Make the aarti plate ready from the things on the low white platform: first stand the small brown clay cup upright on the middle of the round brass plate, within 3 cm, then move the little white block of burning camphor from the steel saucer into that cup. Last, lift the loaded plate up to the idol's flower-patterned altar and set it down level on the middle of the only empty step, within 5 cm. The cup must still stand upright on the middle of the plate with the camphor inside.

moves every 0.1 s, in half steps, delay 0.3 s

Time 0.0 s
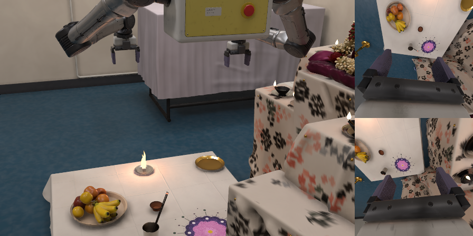C523 R572625715500600500596500529094e626583653 L443613679500600500596500529094e407572606

hold
B501500502
B504500506
B508500513
B512500519
B516500526
B521500532
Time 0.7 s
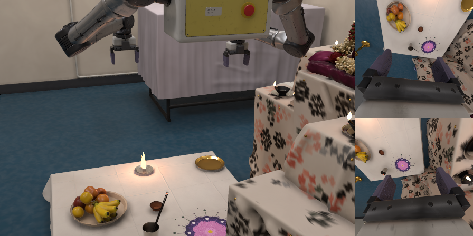C523 R570625717500600500595500531094e624583656 L441613679500600500595500531094e405572605

B525499538
B530498543
B534497549
B539495554
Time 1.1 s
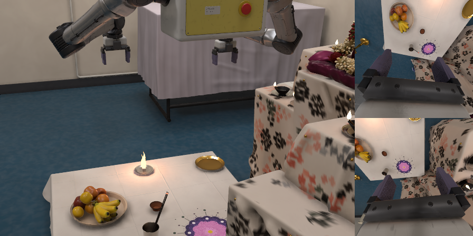C523 R553625728500600500592500539094e613583672 L428613678500600500592500539094e400572602

B543492559
B548489564
B551487568
B555483572
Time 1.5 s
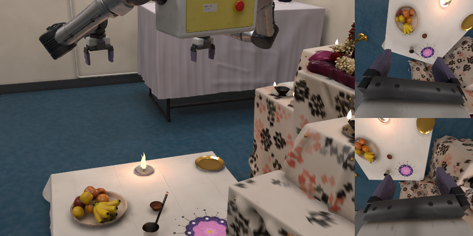C523 R520625748500600500583500555094e592583700 L406613676500600500583500555094e393572597

B557478574
B560474578
B561470580
B561464582
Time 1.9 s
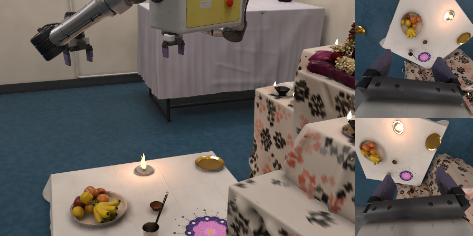C523 R485625765500600500571500570094e561583736 L386612674500600500571500570094e388572593

B560459583
B559455584
B557451584
B554448585
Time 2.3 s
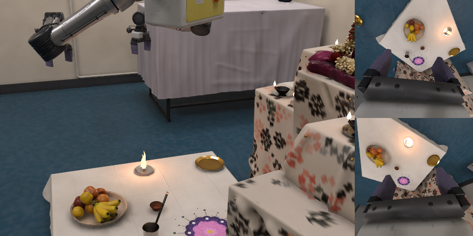C523 R440625783500600500552500585094e521583772 L367612670500600500552500585094e389572591

B549445584
B544443583
B539443581
B534443579
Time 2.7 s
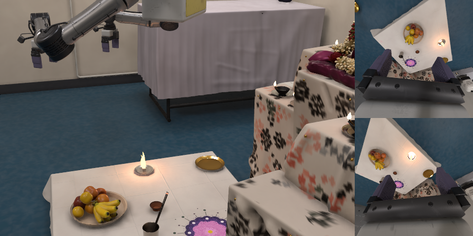C523 R398625793500600500529500596094e479583802 L356612665500600500529500596094e397572594

B530443577
B525446573
B519449570
B515452566
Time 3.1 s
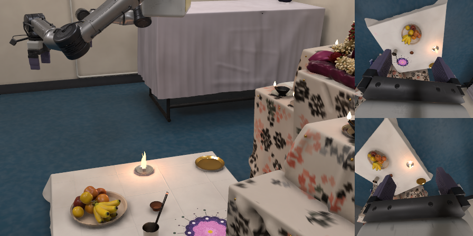C523 R365625794500600500506500600094e441583823 L354612660500600500506500600094e411572601

B512455562
B508459557
B506464552
B504469547
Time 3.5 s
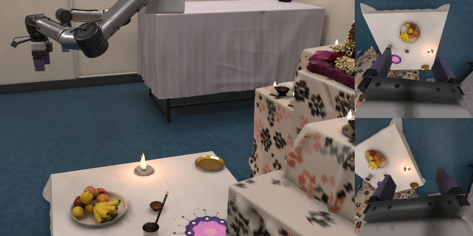C523 R343625789500600500486500599094e412583832 L359613655500600500486500599094e426572609

B502473542
B501477536
B500481529
B500486523
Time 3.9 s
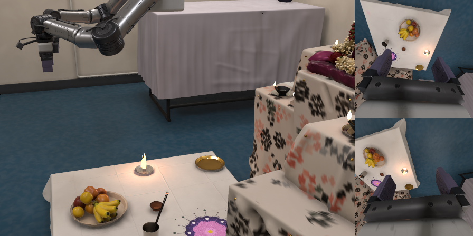C523 R331625782500600500471500596094e393583835 L367612652500600500471500596094e440572615

B500490517
B500494511
hold
hold
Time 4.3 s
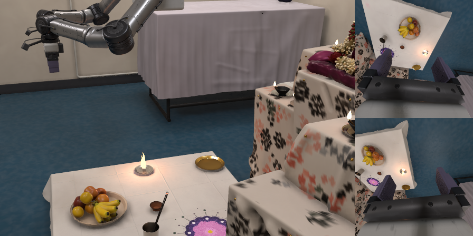C523 R327625777500600500464500593094e385583834 L371613651500600500464500593094e447572619

hold
hold
hold
hold
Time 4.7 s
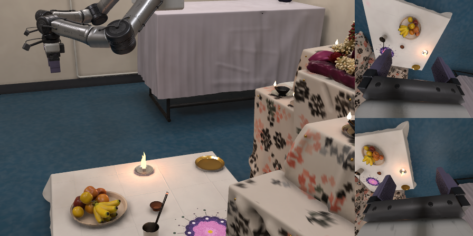C523 R326625776500600500464500593094e384583834 L372613650500600500464500593094e447572620

R500504500 L500504500
R500510500e500510500 L500510500e500510500
R500518500e500518500 L500518500e500518500
R500524500e500526500 L500524500e500526500
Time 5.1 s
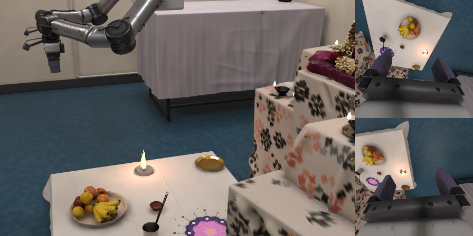C523 R326625776500600500464500593094e384583834 L372613650500600500464500593094e447572620

R500528500e500530500 L500528500e500530500
R500536500e500536500 L500536500e500536500
R500542500e500540500 L500542500e500540500
R500548500e501544498 L500548500e502544501
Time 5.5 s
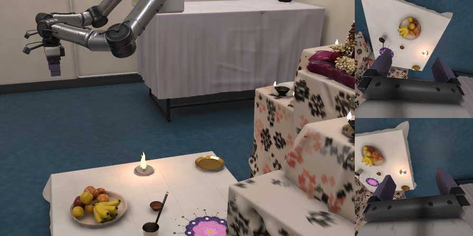C523 R326631776500600500464500593094e384588834 L372619650500600500464500593094e447577620

R500550500e501544498 L500550500e502544501
R500544500e500542500 L500544500e500542500
R500542500e500542500 L500542500e500542500
R500540500e500542500 L500540500e500542500
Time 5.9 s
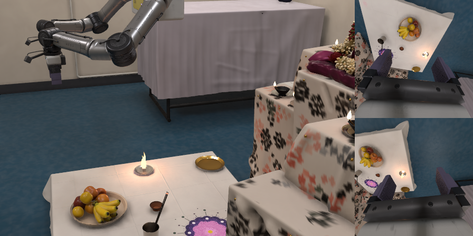C523 R326640776500600500464500593094e384597834 L372628650500600500464500593094e448587620

R500542500e500542500 L500540500e500542500
R500542500e500542500 L500542500e500542500
R500542500e500542500 L500542500e500542500
R500542500e500542500 L500544500e500542500
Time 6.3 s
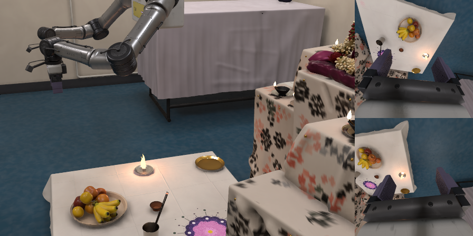C523 R326649776500600500464500593094e384606834 L372637650500600500464500593094e448596620

R500542500e500542500 L500542500e501542498
R500544500e500542500 L501542498e500542500
R500540500e500540500 L501540498e500542500
R500540500e500540500 L500540500e500542500
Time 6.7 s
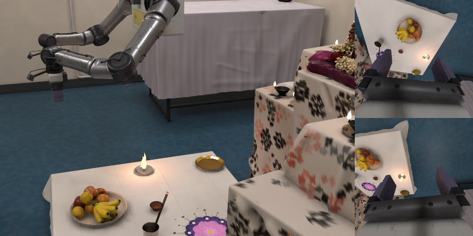C523 R326659776500600500464500593094e384616834 L372646650500600500464500593094e448605620

R500538500e500540500 L499538502e500540500
R500540500e500540500 L500540500e500540500
R500538500e500540500 L500540500e500538500
R500540500e500540500 L500540500e500538500
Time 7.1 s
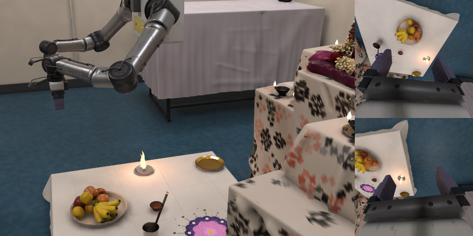C523 R326667776500600500464500593094e384624834 L372655650500600500464500593094e448614620

R500540500e500540500 L500538500e500540500
R500540500e500540500 L500538500e500540500
R500538500e500540500 L500540500e500540500
R500538500e500540500 L500540500e500540500
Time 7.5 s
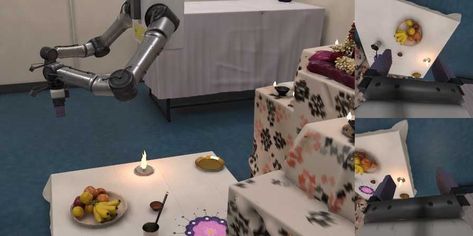C523 R326676776500600500464500593094e384633834 L372664650500600500464500593094e448622620

R500542500e500540500 L500542500e500540500
R500542500e500540500 L500542500e500540500
R500540500e500540500 L500540500e500540500
R500540500e500540500 L500540500e500540500
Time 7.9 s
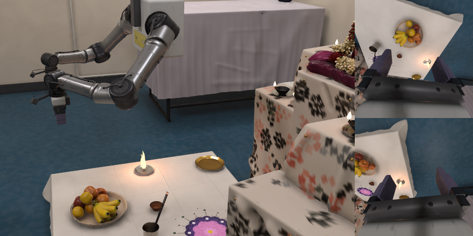C523 R326685776500600500464500593094e384641834 L372672650500600500464500593094e448631620

R500538500e500540500 L500538500e500540500
R500540500e500540500 L500540500e500540500
R500540500e500540500 L500540500e500540500
R500540500e500540500 L500540500e500540500
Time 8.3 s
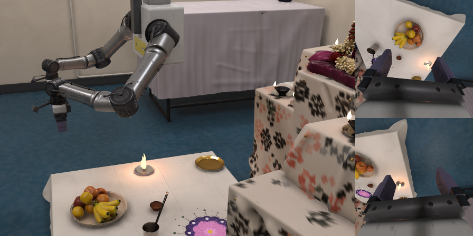C523 R326693776500600500464500593094e384650834 L372681650500600500464500593094e448639620

R500538500e499540502 L500538500e500540500
R500540500e499540502 L500538500e500540500
R500542500e500542500 L500542500e500540500
R500542500e500542500 L500542500e500540500
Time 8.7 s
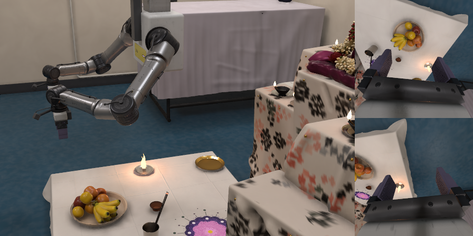C523 R326702776500600500464500593094e384659834 L372690650500600500464500593094e448648620

R500540500e500542500 L500540500e500542500
R500540500e500542500 L500540500e500542500
R500538500e499540502 L500538500e500540500
R500532500e499538502 L500532500e500538497
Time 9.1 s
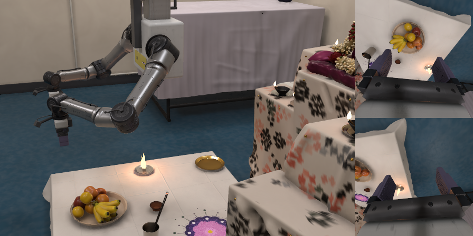C523 R326711776500600500464500593094e384668834 L372698650500600500464500593094e448657620

R500526500e499534502 L500526500e500532497
R500518500e499524502 L500520500e498524499
R500512500e500512500 L500512500
hold
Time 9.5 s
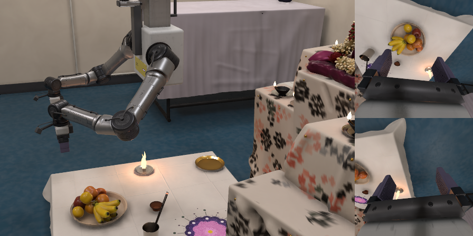C523 R326718776500600500464500593094e384676834 L372705650500600500464500593094e447665620

hold
hold
hold
L520516504500504500500
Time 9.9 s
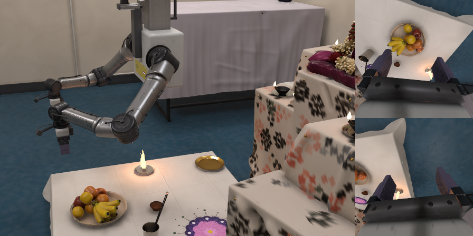C523 R326719776500600500464500593094e384677834 L372707650500600500464500593094e447666620

L543532507500506500500
L569548508500510500500
L586558507500512500500
L594564506500514500500
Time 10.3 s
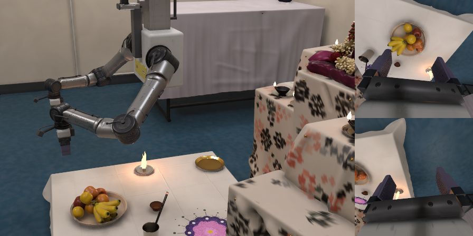C523 R326719776500600500464500593094e384677834 L378711651500600500467500594094e451668619

L594564506500514500500
L593564504500514500500
L593564504500514500500
L594564503500516500500
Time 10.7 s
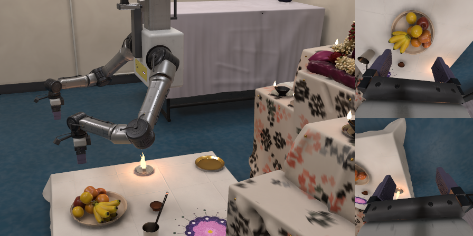C523 R326719776500600500464500593094e384677834 L395723652500600500475500597094e467671615

L595564501500516500500
L596562504500516500500
L596560504500514500500
L594560506500514500500
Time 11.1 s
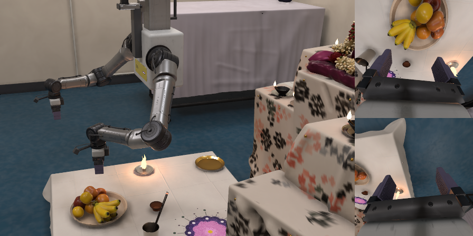C523 R326719776500600500464500593094e384677834 L418738653499600500488500599094e483671612

L596560507500516500500e551488495
L596558510500516500500
L596558510500516500500
L596560513501516498500
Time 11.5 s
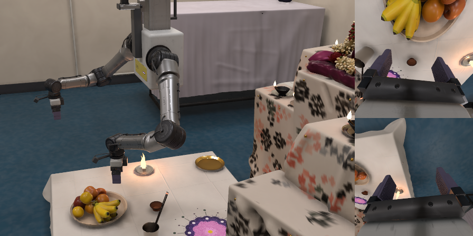C523 R326719776500600500464500593094e384677834 L436750655499600500498500600094e496669612

L595560514500516500500
L592564517500518500500
L588568519500518500500
L576572519500516500500
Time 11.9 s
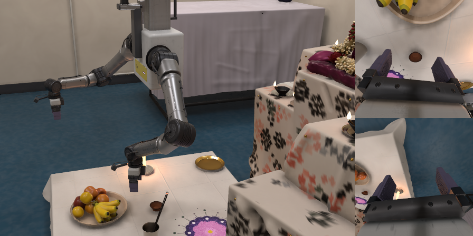C523 R326719776500600500464500593094e384677834 L456762657499600500510500599094e506668613

L561570517500514500500
L537558512500510500500
L516542506500508500500
L503522500
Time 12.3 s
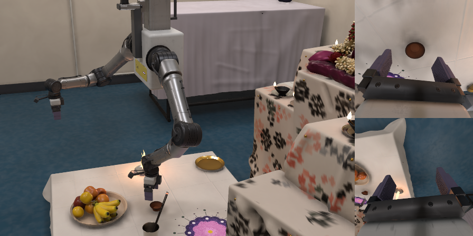C523 R326719776500600500464500593094e384677834 L473778661499600500522500598094e511673618

hold
L498500499
hold
L500502500
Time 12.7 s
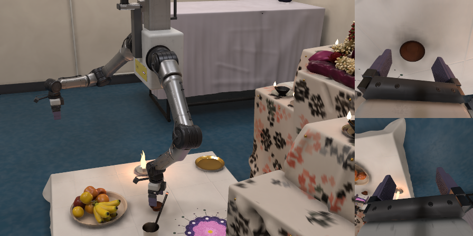C523 R326719777500600500464500593094e384677834 L475783662499600500526500597094e511676621

L501514498
L504528495
L504538498e488520514
L503542500e484522516
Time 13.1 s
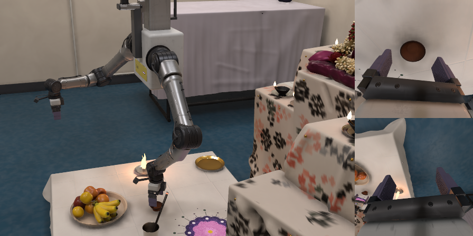C523 R326719776500600500464500593094e384677834 L475785662499600500526500597094e511677621

L500534500
L500524500
L500512500
hold
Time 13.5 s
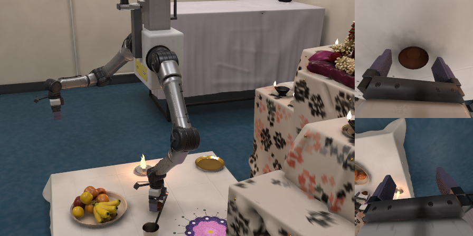C523 R326719776500600500464500593094e384678834 L476793661499600500526500597094e509681624

hold
hold
hold
L500500500500500500464
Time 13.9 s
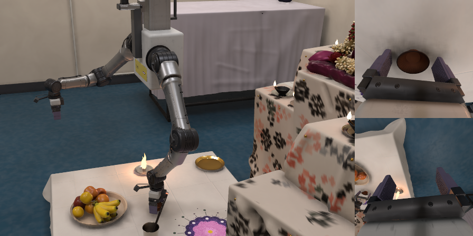C523 R326719776500600500464500593094e384678834 L476794661499600500526500597094e508682625

hold
hold
hold
hold
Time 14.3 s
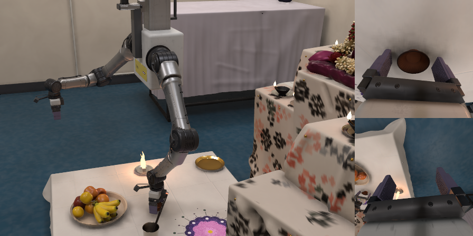C523 R326719776500600500464500593094e384678834 L476794661499600500526500597090e508682625

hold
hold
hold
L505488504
